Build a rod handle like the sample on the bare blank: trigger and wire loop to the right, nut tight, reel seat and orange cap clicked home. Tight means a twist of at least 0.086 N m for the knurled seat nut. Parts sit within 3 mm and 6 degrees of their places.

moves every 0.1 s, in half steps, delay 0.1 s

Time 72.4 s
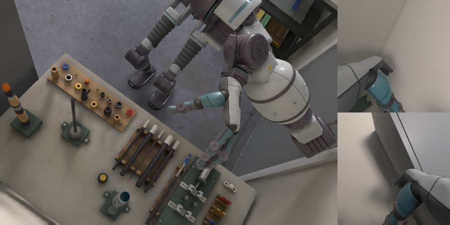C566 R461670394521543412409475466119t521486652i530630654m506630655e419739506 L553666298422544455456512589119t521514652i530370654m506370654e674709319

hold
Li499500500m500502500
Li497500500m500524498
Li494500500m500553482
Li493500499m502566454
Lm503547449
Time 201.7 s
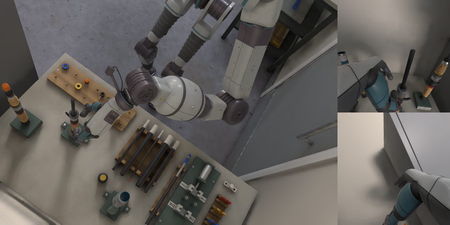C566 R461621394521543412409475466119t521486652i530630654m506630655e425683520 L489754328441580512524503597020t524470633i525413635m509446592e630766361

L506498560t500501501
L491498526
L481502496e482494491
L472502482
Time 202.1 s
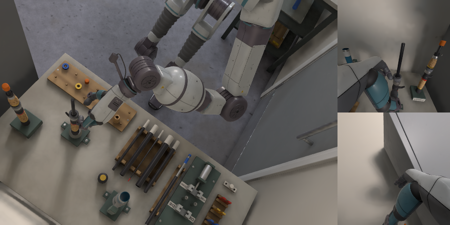C566 R462620395521543412409475466119t521486652i530630654m506630655e425683520 L491754338441580512523503597020t524470633i525413635m509446592e629768364

L461500485
L461500494
L475500489
L492498478
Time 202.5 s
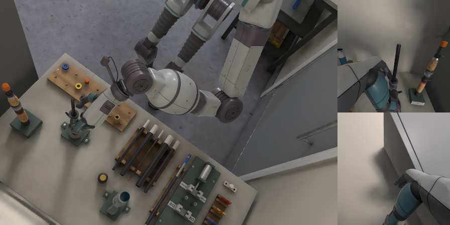C566 R461621394521543412409475466119t521486652i530630654m506630655e425683521 L483754335441580512524503597021t524470633i525413635m509446592e623767362

L511498473
L522502473
L522502471
L516502466e520488486
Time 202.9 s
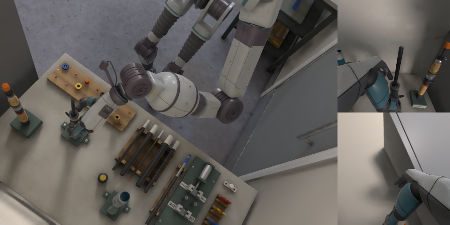C566 R461621394521543412409475466119t521486652i530630654m506630655e425683521 L486754330441580513524503597023t525473635i525413635m509446592e626766361

L515502474t499496498
L516504491t499494496
L515508537t500497498
L520502570t500500499
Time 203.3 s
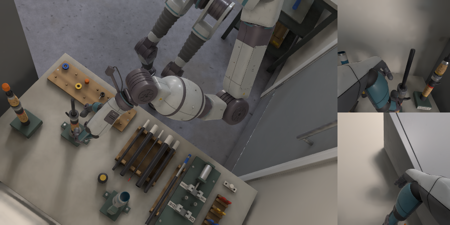C566 R461621394521543412409475466119t521486652i530630654m506630655e425683520 L489754328441580512524503597020t524470633i525413635m509446592e630766361

L514498556t500501501
L505496522
hold
hold
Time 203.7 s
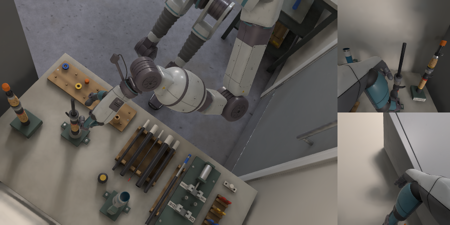C566 R461620395521542412409475466119t521486652i530630654m506630655e425683521 L492754338441580512524503597020t524470633i525413635m509446592e631768365

hold
hold
L494498505e493498495
L485498504e485498494
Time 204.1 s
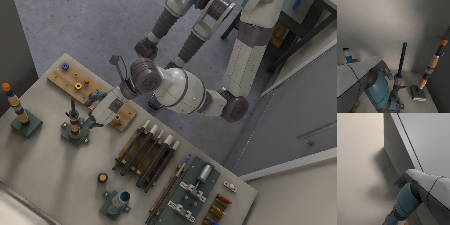C566 R461621394521543412409475466119t521486652i530630654m506630655e425683520 L491754337441580512524503597020t524470633i525413635m509446592e631768364

L479500494e479498494
L473498486e476496494
L463498490e468496493
L462498495
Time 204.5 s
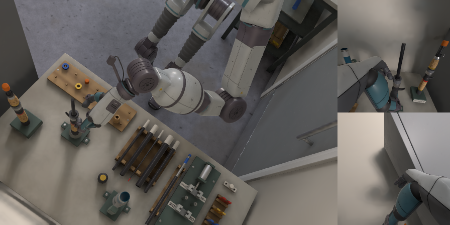C566 R462620394521543412409475466119t521486652i530630654m506630655e425683520 L487754335441580512524503597021t524470633i525412636m509446592e626767363

L474500488
L489500478
L509500474
L523500475
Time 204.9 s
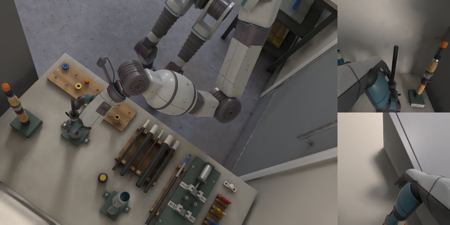C566 R461621394521543412409475466119t521486652i530630654m506630655e425683521 L483754332441580512524503597021t524471634i525413635m509446592e623766361

L524500469t500499499
L517502465
L515504474t499496497
L516504494t500494496e519496497
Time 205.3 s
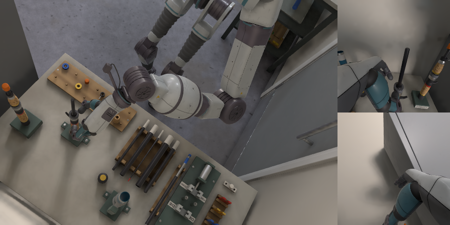C566 R462620395521542412409475466119t521486652i530630654m506630655e425683521 L488753328441580512525503597024t523473635i525413635m509446592e628765360

L515504540t500498499e516508513
L518500571e512518527
L506500560t500501501e498516523
L491498526e485506507
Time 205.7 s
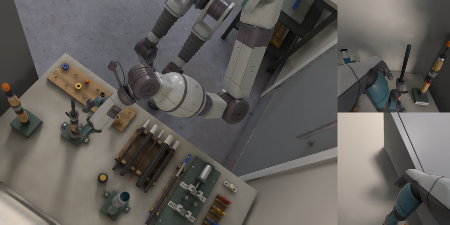C566 R461621394521543412409475466119t521486652i530630654m506630655e425683520 L491754336441580512524503597020t524470633i525413635m509446592e631768364

L481500496e479498497
L472502482e475496492
L461500485e467494492
L461502494e466496494
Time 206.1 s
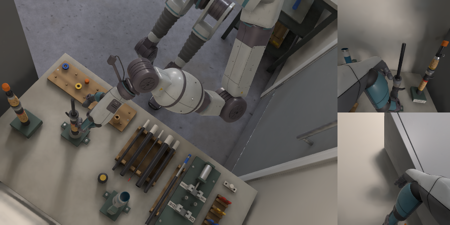C566 R462621394521543412409475466119t521486652i530630654m506630655e425683520 L488754335441580512523503597021t524470633i525413635m509446592e626767363

L475500489e478494492
L490498479
L511498473
L522502473
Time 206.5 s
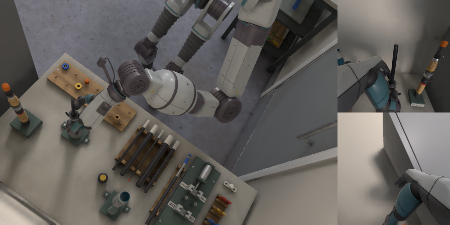C566 R461621395521543412409475466119t521486652i530630654m506630655e425683521 L483754332441580512524503597021t524471633i525413635m509446592e624766361

L522502471
L516502466t500498499
L515502474t499496498
L518504493t500494497
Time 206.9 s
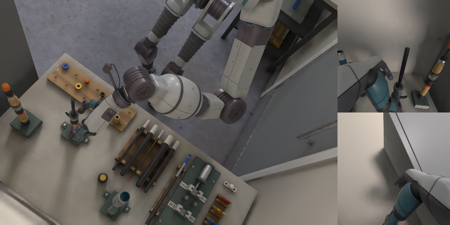C566 R462620395521542412409475466119t521486652i530630654m506630655e425683521 L488753328441580512525503597024t523474635i525413635m509446592e628765360

L517506538e517508514
L518502571t500499500e512516524
L506498560t500501500e498514520
L491498526e485506507
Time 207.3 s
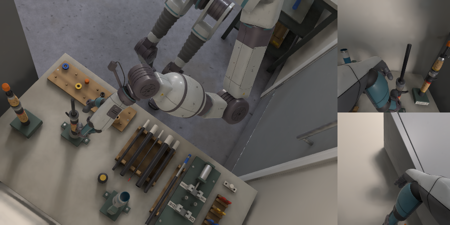C566 R461621394521543412409475466119t521486652i530630654m506630655e425683520 L491754337441580512524503597019t524469633i525413635m509446592e631768364

L479500494e479498497
L472502482e475496492
L461500485e467494492
L459500495e466496494
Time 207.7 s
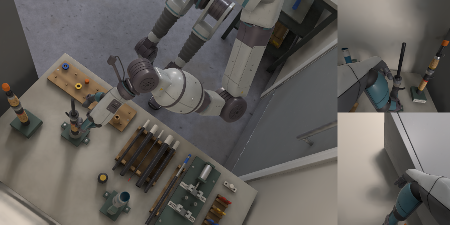C566 R462621394521543412409475466119t521486652i530630654m506630655e425683520 L488754335441580512523503597021t524470633i525413635m509446592e626767363

L473500489e476494494
L491498477500500500500e492494491
L511498473e511494491
L523502475e523494491
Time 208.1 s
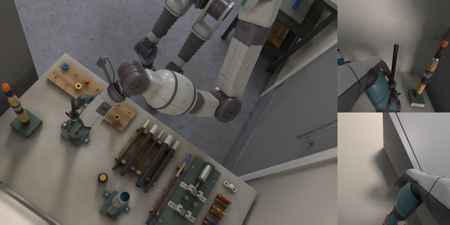C566 R461621395521543412409475466119t521486652i530630654m506630655e425683521 L483754332441580512524503597021t524471633i525413635m509446592e624766362

L524502469
L516500466t499498499
L512502474t499496498
L513504494t501495498
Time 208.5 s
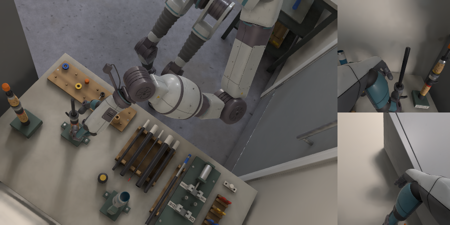C566 R462620395521542412409475466119t521486652i530630654m506630655e425683521 L487754329441580513524503597024t523474635i525413635m509446592e628765360

L518504540t501497499
L521500571t501500500
L514498556t500501500e510512518
L505498522
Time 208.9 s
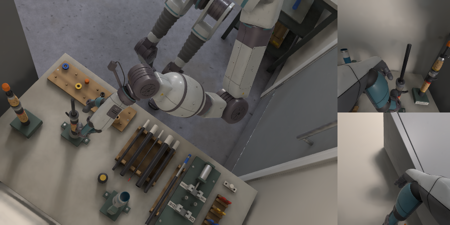C566 R461621394521543412409475466119t521486652i530630654m506630655e425683520 L491754336441580512524503597020t524469633i525413635m509446592e631768364

hold
hold
hold
hold
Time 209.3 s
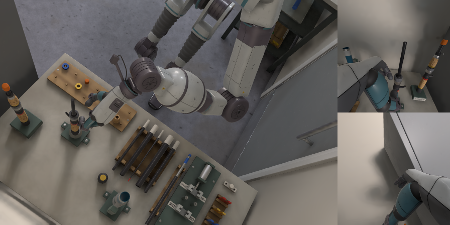C566 R461621394521543412409475466119t521486652i530630654m506630655e425683520 L491754337441580512524503597020t524470633i525413635m509446592e631768364

hold
L501498502
hold
hold
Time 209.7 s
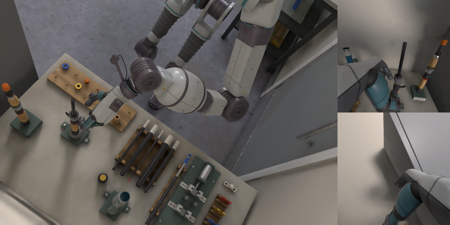C566 R461621394521543412409475466119t521486652i530630654m506630655e425683520 L492754338441580512524503597020t524470633i525413635m509446592e631768364

hold
hold
L494500492500494500500
L489498483500486500500
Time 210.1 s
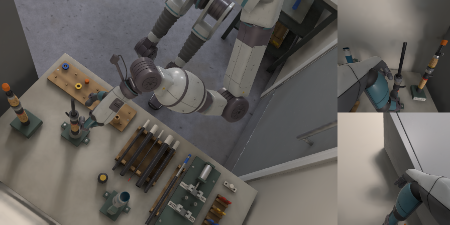C566 R461621394521543412409475466119t521486652i530630654m506630655e425683520 L491754337441580511522503597020t524470633i525413635m509446592e630768364

L485498479500482500500
L482498479500478500500
L483500489500474500500
L482500500500470500500
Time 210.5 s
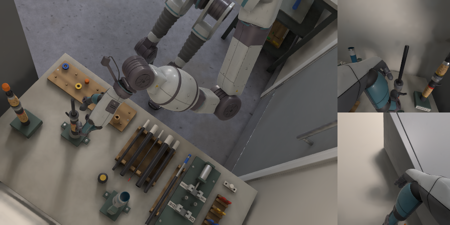C566 R461621394521543412409475466119t521486652i530630654m506630655e425683520 L488754332440580502506502600020t524470633i525413635m509446592e621770367

L481500506499468498500
L480500507499470498500e441508523
L482500507500474500500e452504517
L488500505500482500500e463504515
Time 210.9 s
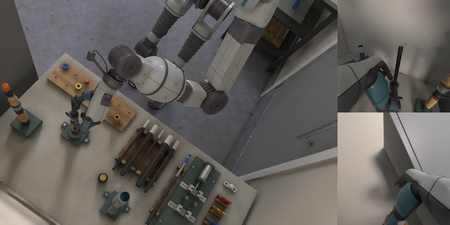C566 R461621394521543412409475466119t521486652i530630654m506630655e425683520 L484754333441580489485502599020t524470633i525413635m509446592e610772373

L494498502499490498500e479502510
hold
hold
hold
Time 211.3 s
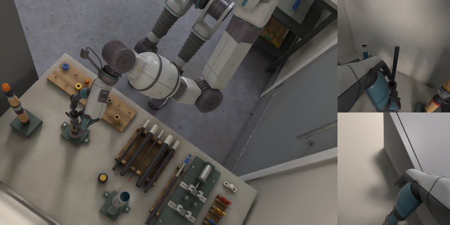C566 R461621394521543412409475466119t521486652i530630654m506630655e425683521 L483754333442580486481503598020t524470633i525413635m509446592e607772374

hold
hold
hold
L499502498
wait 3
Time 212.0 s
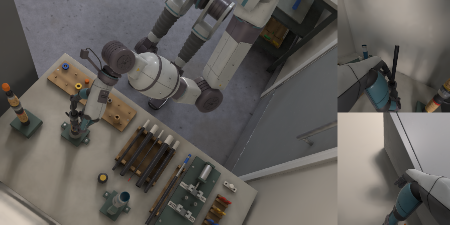C566 R461621394521543412409475466119t521486652i530630654m506630655e425683521 L483754333442580486481503598020t524470633i525413635m509446592e607772374

Lt500497500i500504500
Lt500495500i500505500
Li500505500
Lt500499500i501505500
Lt500503500i500505500
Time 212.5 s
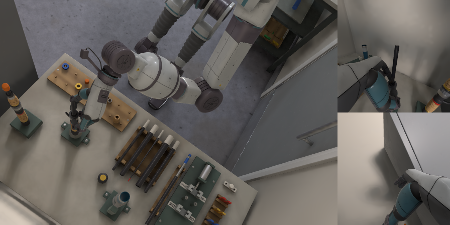C566 R461621394521543412409475466119t521486652i530630654m506630655e425683521 L483754333442580486481503598015t524467633i526419636m509446592e607772374

Lt501499499i501503498
Lt501492497i501508496m500500497
Lt501485495i502513494m500501496
Lt501485495i502514494
Lt502484494i503516493m500500496
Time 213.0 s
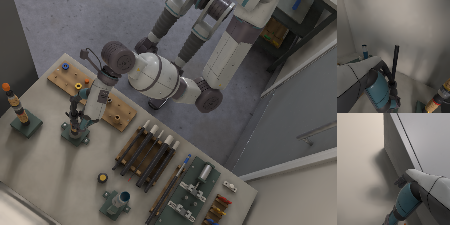C566 R461621394521543412409475466119t521486652i530630654m506630655e425683521 L483754333442580486481503598012t524466632i526421635m509446589e607772374

Lm500500496
Lm500500496
Lm500500496
L500498500498504501500
